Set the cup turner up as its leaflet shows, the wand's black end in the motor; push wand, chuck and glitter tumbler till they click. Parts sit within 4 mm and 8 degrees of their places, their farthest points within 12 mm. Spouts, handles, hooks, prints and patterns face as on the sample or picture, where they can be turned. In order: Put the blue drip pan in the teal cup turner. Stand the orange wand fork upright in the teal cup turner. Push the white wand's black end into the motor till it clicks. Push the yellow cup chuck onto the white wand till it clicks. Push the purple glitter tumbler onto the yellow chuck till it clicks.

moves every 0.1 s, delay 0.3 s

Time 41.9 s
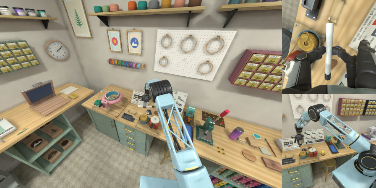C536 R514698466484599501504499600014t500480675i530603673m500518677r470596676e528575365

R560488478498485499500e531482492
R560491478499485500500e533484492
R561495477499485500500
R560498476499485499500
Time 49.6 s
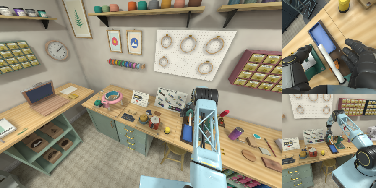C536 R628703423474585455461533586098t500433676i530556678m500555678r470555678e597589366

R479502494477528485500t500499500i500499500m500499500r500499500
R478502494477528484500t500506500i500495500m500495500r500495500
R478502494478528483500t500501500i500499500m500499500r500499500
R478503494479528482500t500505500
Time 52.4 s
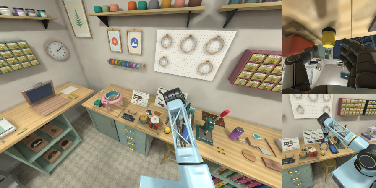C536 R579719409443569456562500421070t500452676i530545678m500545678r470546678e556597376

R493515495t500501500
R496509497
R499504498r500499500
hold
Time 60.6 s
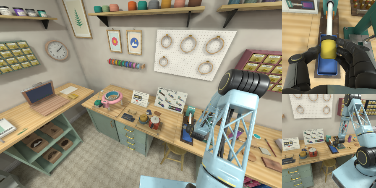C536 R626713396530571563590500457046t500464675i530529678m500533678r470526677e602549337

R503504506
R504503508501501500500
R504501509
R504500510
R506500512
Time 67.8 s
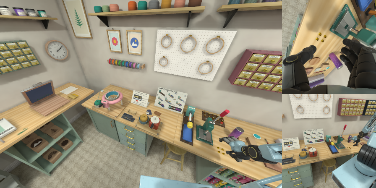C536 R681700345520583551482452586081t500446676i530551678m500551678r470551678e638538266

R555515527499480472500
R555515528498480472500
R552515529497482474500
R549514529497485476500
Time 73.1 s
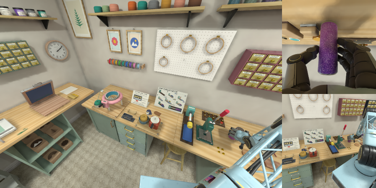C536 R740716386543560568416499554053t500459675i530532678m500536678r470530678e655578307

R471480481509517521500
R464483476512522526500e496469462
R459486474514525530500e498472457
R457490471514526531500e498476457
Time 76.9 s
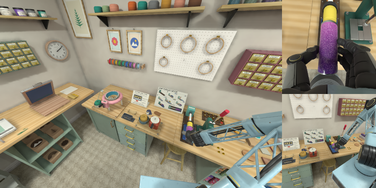C536 R619713379526579556590501456053t500459675i530532678m500536678r470530678e648561301

R503502506
R504502508
R505501509
R505500510
R505500511
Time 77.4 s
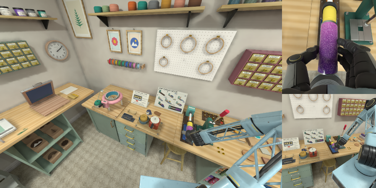C536 R619714381527579556590501456053t500459675i530532678m500536678r470530678e648562302

R506500512
R507500514
R507499515
R507499515
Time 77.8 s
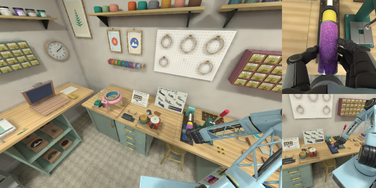C536 R621714385527579556590501456053t500459675i530532678m500536678r470530678e647562303

R507499514
R506499512
R505499510
R504499509
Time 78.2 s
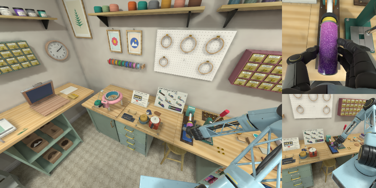C536 R624714391527579556590501456053t500459675i530532678m500536678r470530678e646562306

R505499511
R506499512
R507499513
hold
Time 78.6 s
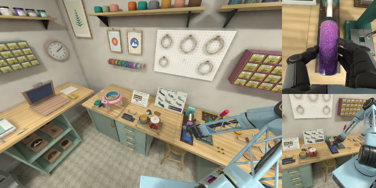C536 R626714395526579555590501456053t500459675i530532678m500536678r470530678e645562308

hold
R506499510
R504499508
R503499505
R501499502
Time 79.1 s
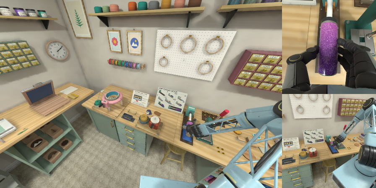C536 R626714395526579555590501456053t500459675i530532678m500536677r470530678e645561308

R500499500e504502497
R499499498
hold
hold
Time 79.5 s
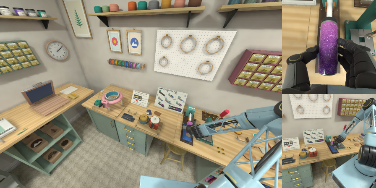C536 R626714394527579556590501456053t500459675i530532678m500536678r470530678e645562307

R500499500t500522495i500487497m500488498r500488497
Rt500508499i500496499m500496499r500496499
R500499500t500499500i500501500m500501500r500501500
hold
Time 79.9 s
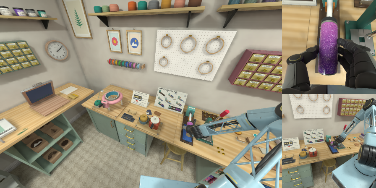C536 R626714394527579556590501456053t500459675i530532678m500536678r470530678e646563306

Ri500501500m500501500
R500499500t500500499r500501500
R499495498t500498500i500503500m500503500r500503500
R498488497t500493500i500509500m500507500r500509500
R498476495t500488500i500514499m500510500r500517499
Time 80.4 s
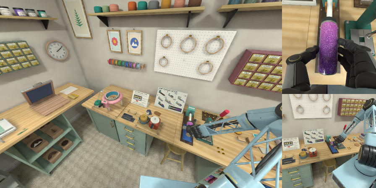C536 R626714394527579556590501456057t500457676i530534678m500538678r470532678e646562306

R498466495t500488500i500515500m500511500r500521499
R498460497t500488500i500514499m500512500
R499457499t500489500i500512500m500512500r500511500
R500457500
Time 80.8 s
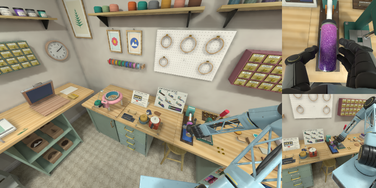C536 R625709393527578556590501456068t500452675i530541678m500543678r470541678e643557304

R499460499t500496500i500505500
R499470500t500500501
R500482501t500501500
R501492501
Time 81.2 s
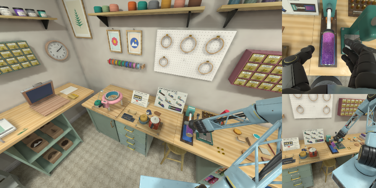C536 R625692392527578556590501456094t500439676i530556678m500557678r470557678e630540297

Rt500501500
hold
R500500500
hold
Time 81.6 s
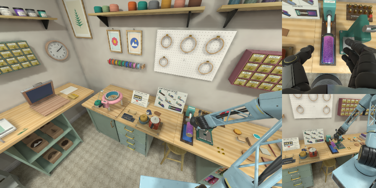C536 R625683392527579556590501456096t500439676i530558678m500558678r470558678e621531293

hold
hold
hold
hold
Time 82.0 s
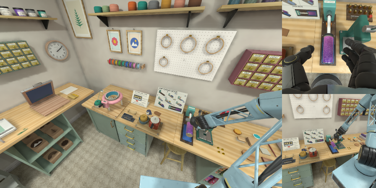C536 R625683392527579556590501456095t500439676i530558678m500558678r470558678e621531293

hold
hold
hold
hold
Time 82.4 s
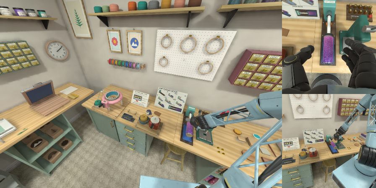C536 R625683392527579556590501456095t500439676i530558678m500558678r470558678e621531293

done
